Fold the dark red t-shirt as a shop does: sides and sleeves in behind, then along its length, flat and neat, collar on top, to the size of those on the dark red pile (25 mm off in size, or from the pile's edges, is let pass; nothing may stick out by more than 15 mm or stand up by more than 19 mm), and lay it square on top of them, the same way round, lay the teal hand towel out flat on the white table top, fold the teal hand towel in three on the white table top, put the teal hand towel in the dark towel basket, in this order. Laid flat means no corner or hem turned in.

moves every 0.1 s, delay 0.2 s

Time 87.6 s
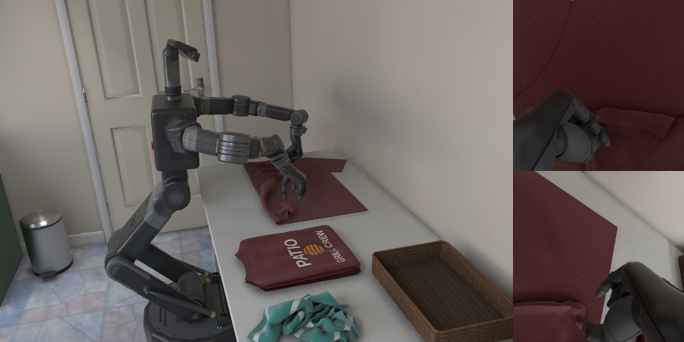C523 R521704656484599497599516498025t515519625i515574626m506543575r490540566l478539560e472628589 L519711770425564486437423488000t510450620i521460621m506456563r490457557l478458552e470650810

R497514500501500494500 Lt505493498i501509496m500501504r500501503l501502503
R497514500501500495500e498512498 Lt507483491i504519489m500500502r500501501l500500501
R498514500501500496500e498514498 Lt508479488i505522486m500500499r500500499l500500499
R498513500501500497500 Lt509480489i505519488m500499498r500499498
R498511501500500497500 Lt508483491i504515490m500500497r500499498l500499498
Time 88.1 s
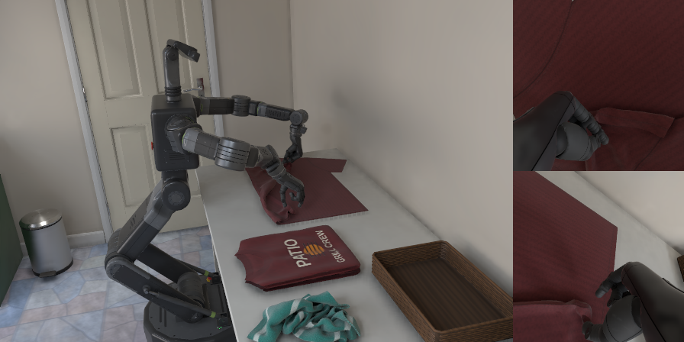C523 R520712656493600499600507498025t515519625i515574626m506543575r490540566l478539560e471633588 L519711770425564486437423488000t508449620i519463620m506456566r490458559l478459554e470650810

R498508501 Lt508489495i503507496m500500497r500499498l500499498
R499506501500500499500 Lt507497499i501500500m500500497r500499498l500499498
R499504500 Lt505505502i500491504r500499498l500499498
R499501500 Lt505510504i500487505m500500498r500499498
Lt505509504m500501501r500500501l501501501
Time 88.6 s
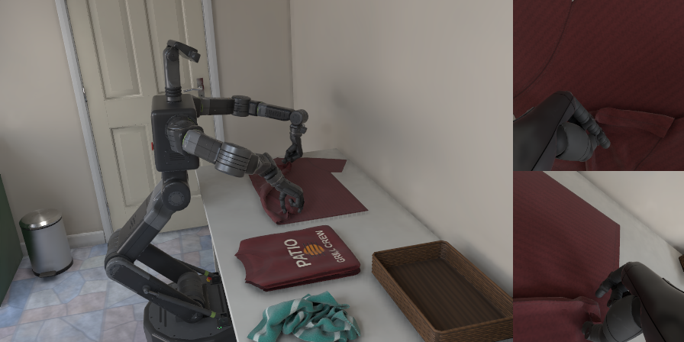C523 R520717656497600499600503498025t515519625i515574626m506543575r490540566l478539560e472636588 L519711770425564486437423488000t509447618i520464619m506455563r490457556l478458551e470650810

Lt504507504m500501503r500501503l501502503
Lm500501505r500502504l501502504
Rt500502500i500499500 Li501492504r500501503
Rt500506500i500495500 Lt505500500i502501500m500500503r500501503l501500502
Lt506489495i503512494r500500501
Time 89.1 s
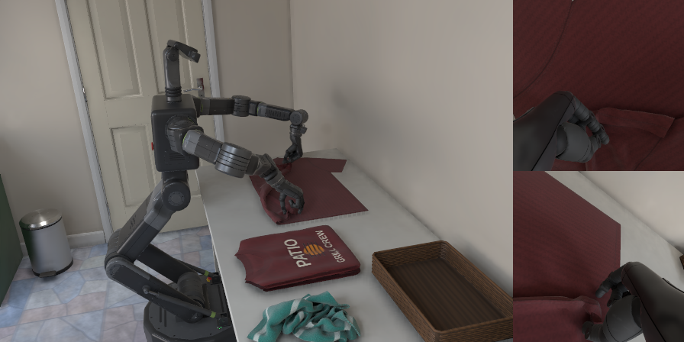C523 R520718656497600500600503498025t515519625i515574626m506543575r490540566l478539560e472636588 L519711770425564486437423488000t509451620i520459621m506456565r490458558l478459552e470650810

Rt500506500i500495500 Lt507479489i504521487m500500499r500500499l500499499
Rt500506500i500494500 Lt507481490i504519488m500500497r500499497
Rt500506500 Ll500499498
Rt500505500i500494500 Li504513492m500500497r500499498l500499498
Rt500505500i500494500 Lt508488495i503507495m500500497r499499498l500499498
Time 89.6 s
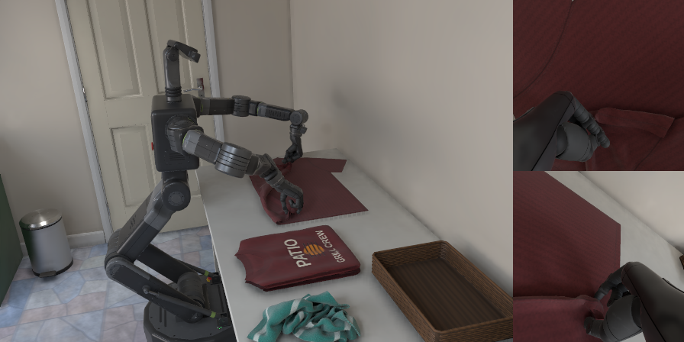C523 R520718656497600500600503498013t516528625i516567626m506543575r490540566l478539560e472636588 L519711770425564486437423488000t509447618i520466618m506455566r490458558l478459553e470650810

Rt499505500i500494500 Lt506496500i501500499r499499498l500499498
Rt499506500i500494500 Lt505504504i500493502m500499497r500499498l500499498
Rt500506500i501494500 Lt505508506i500488504r500499498
Rt500506500i501493500 Lt505507505m500501501r500501501l501501501
Rt500507499i501493499 Li500493502m500502503r500502503l501502503
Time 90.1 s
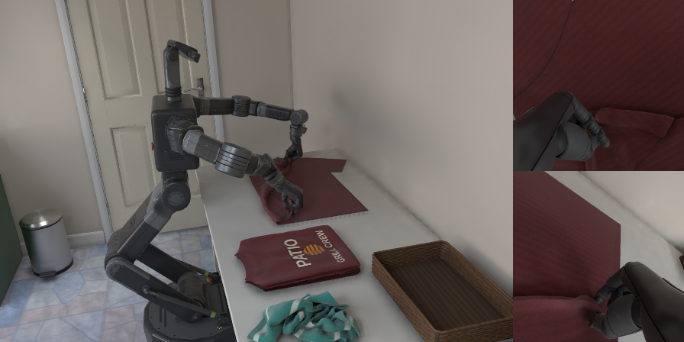C523 R520717656497600500600503498002t515534625i516559626m506543575r490540566l478539560e472636588 L519711770425564486437423488000t508449620i519463619m506455563r490456555l478457550e470650810

Rt500508499i501492498 Lt507493497i502506498m500502504r500502504l501502504
Rt500508499i501492498 Lt508482490i503516492
Rt501509497i501491497m500500499r500500499l500500499 Lt510477487i505518490m500501501r500499500l501500500
Rt503521491i504478491m500500497r500500497l501500497 Lt509480488i504516490m500500499r500499498l500499499
Rt504532485i506467484 Lt509482490l500499498
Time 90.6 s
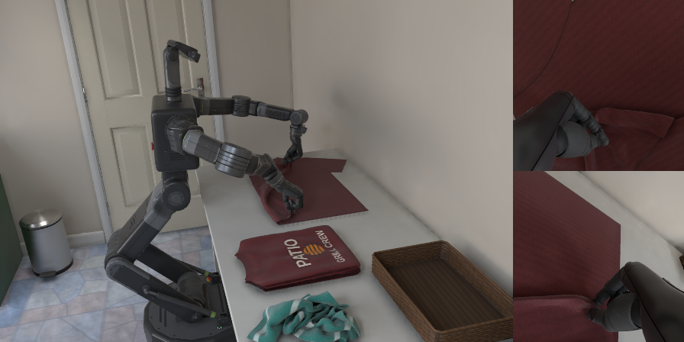C523 R520717656497600500600503498000t514539626i516555627m506543575r490540566l478539560e472636588 L519711770425564486437423488000t508450622i519462619m506455564r490458559l478459553e470650810

Rt504534483i507465482m500500497r500500497l501501497 Lt508483491i503511492
Ri507466482m500500497r500500497l501500497 Lt507491497i502504497m501499497r500499498l500499498
Rm500500497r500500497l501500498 Lt506499502i501496501r500499498
Rt504535483m500500497r500500497l500500498 Lt505507505i500489503r500499498l500499498
Rm500500497r500500497l500500498 Lt504507505i500489504m500501501r499500500l500501500
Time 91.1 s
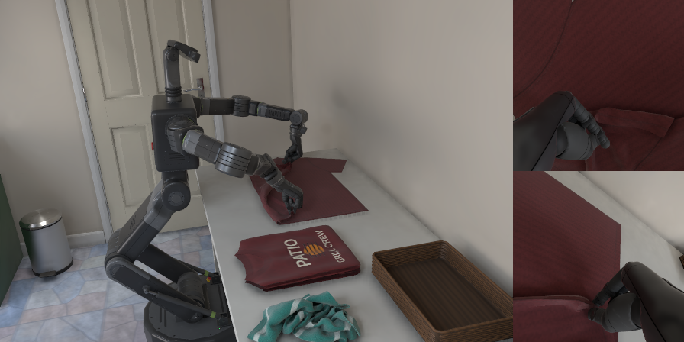C523 R520717656497600500600503498000t515539625i517553626m506543571r490540562l479540556e472636588 L519711770425564486437423488000t509448620i520465618m506455563r490457556l478458551e470650810

Rm500500497l500500498 Lm500502503r500501502l501501502
Rm500500497r500501497l500501498 Lt504504502i500495503m500502504r500502504l501502504
Rm500500497 Lt506490496i501507498m500503505
Rl500501499 Lt508480489i503516492m500502503
Rm500501498r499501499l500501499 Lt508480489i504514493m500501501r500499499l500499499
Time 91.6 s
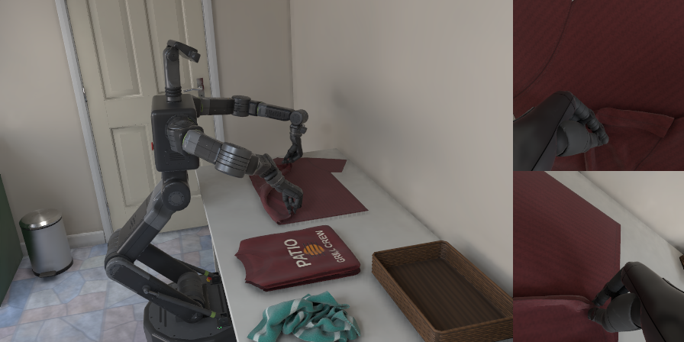C523 R520717656497600500600503498000t515539625i516553626m506543565r490540558l479540552e472636588 L519711770425564486437423488000t508453624i520459619m507454563r490458558l478459552e470650810

Lt507487494i503507496m500499498r500499497l500499498
Rm500501499r500501499l500501499 Lt505498500i502498501
Rr500502499 Lt504506504i501490503m500499497r500499498l500499498
Lt504506504i501490504m500501500l500500499
R499498500 L500498500i500491503m500502502r500500501l501501501
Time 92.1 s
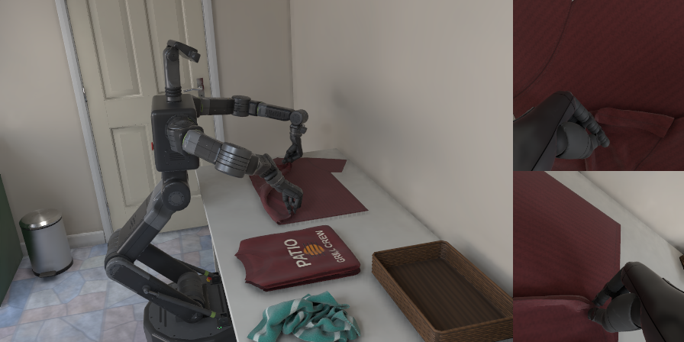C523 R520717656497600500600503498000t515539625i516553626m506545563r490542557l478541551e472636588 L519711770425564486437423488000t508450621i519463619m507454563r490457557l478459552e470650810

R499495498500500502500 L501497501m500502504r500501503l501501503
R499492496499501504500 L502496501t503502501i501495502m500502504l501501503
R499490494499501506500 L502495502r500501503
R499489493499500508500 L503495502t502502500m500502504l500500501
R498489493498500509500 L504495502i502495502l500500501
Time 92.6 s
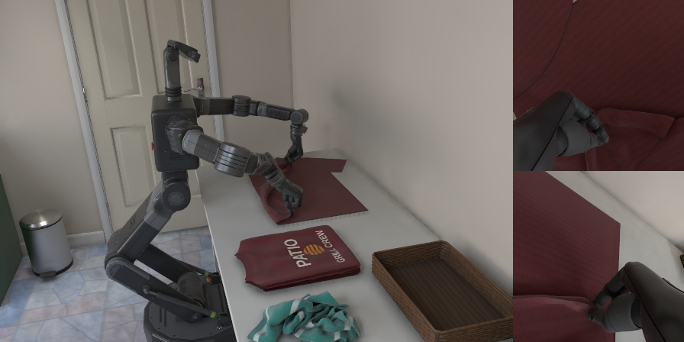C523 R519716655494600499600506497000t515539625i516553626m506545563r490543556l478542551e471635588 L520711770425564486437423488000t509454624i520457620m506455564r490458558l479459553e471650809

R498490493498500510500 L504496502499500500500t502503501m500501503
R499493492498500510500 L504497502
R499496492498500510500 L504499502
R499498493498500511500 L504500502t501503501
R499501493498500511500 L504502502
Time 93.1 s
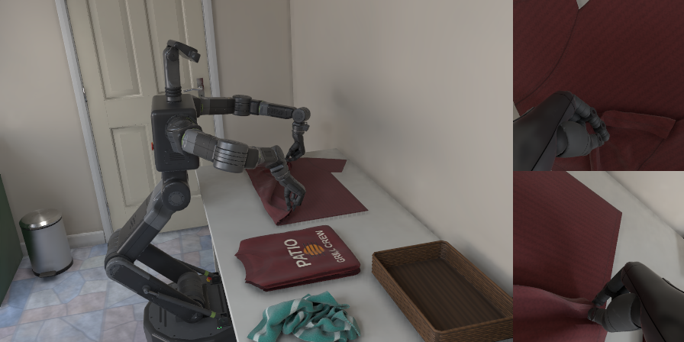C523 R519711650476597496597524496000t515539625i516553626m506545563r490543556l478542551e470631587 L522709771425564485437423488000t510454624i522455621m506456567r490458560l478460554e472649807

R499503492498500511500 L504504503t501501500
R499504493498500511500 L503505502
R499505494499500510500e510496508 L503505502t502494498i500507498m500500501r500500501
R499505496499500507500e507496505 L502505501t505483492i502517493r499500500
R499503497499500505500 L501504501t506474486i502524488m500500498r500500498l500500499
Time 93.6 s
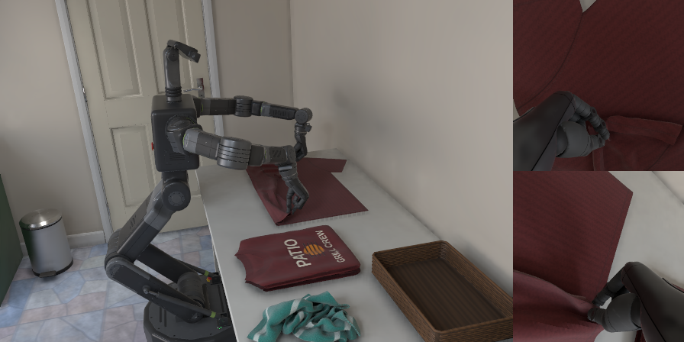C523 R518713646457590492590543495000t515539625i516553626m506545563r490543556l478542551e474630590 L525711771425564486437423488000t510455624i522453622m506456568r490458560l478460554e474650805

R499502498 L500502501t506478487i503520488m500500497l500499498
Li505518489m500500497r500499497
L499499501t508483491m500500497l500499498
Lr500499498
Lt509484492r500499498l500500499
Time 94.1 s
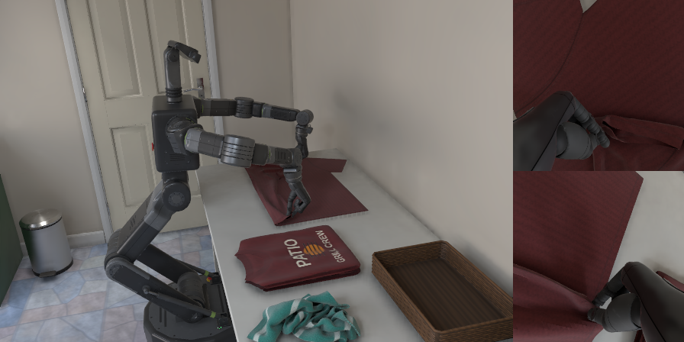C523 R518715645451587491587548495000t515539625i516553626m506545563r490543556l478542551e475630591 L526713772425564486437423488000t508447619i520464618m506455566r490458558l478459553e474651804

Lm500500498
Li504514491
L499499501t509483491i503514491
hold
Li503516489
hold
hold
hold
hold
hold
hold
hold
hold
hold
Li503515490
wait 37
R498499501500500499500
R498499501500500497500
R499499500500500494500
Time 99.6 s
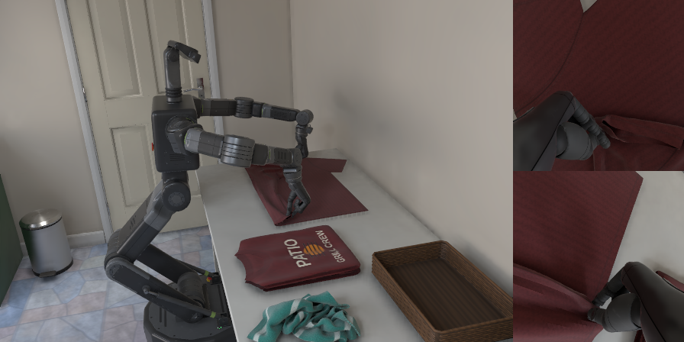C523 R518715644451587491587548495000t515539625i516553626m506545563r490543556l478542551e475630591 L526713772425564486437423488000t509446619i520465619m506454564r490457556l478459551e474651804

R499499500501500492500
R498500500502501491500
R497500500502501490500
R498500501501501489500
R499500500501501489500
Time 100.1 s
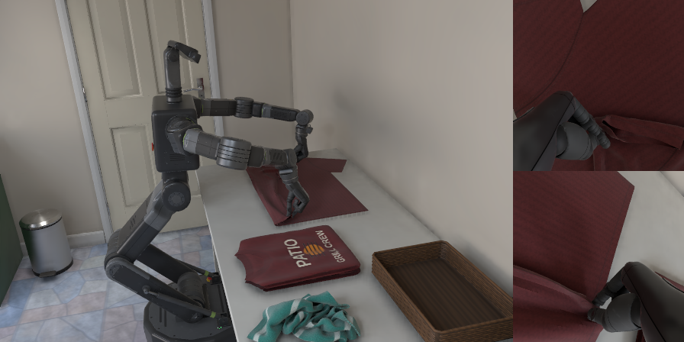C523 R518715644461592493592539495000t515539625i516553626m506545563r490543556l478542551e472631588 L526713772425564486437423488000t509446619i520465619m506454564r490457556l478459551e474651804

R498501500501501489500 L499500501
R498501500501500489500
R498501500501500489500
R499500500501501491500
R498500500501501493500
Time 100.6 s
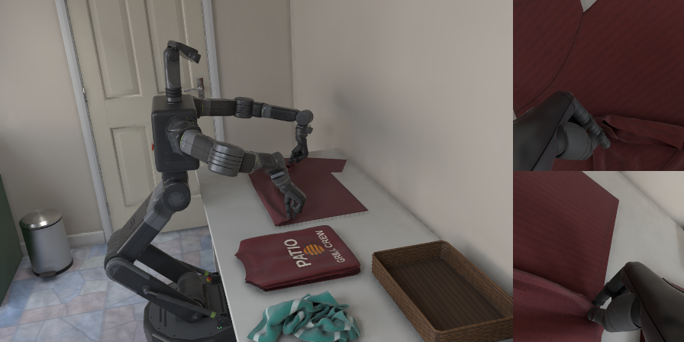C523 R518716644482598496598518495000t515539625i516553626m506545563r490543556l478542551e464634584 L526713772425564486437423488000t509446619i520465619m506454564r490457556l478459551e474651804

R499499501501500495500 L499499501
R499499501
hold
hold
hold
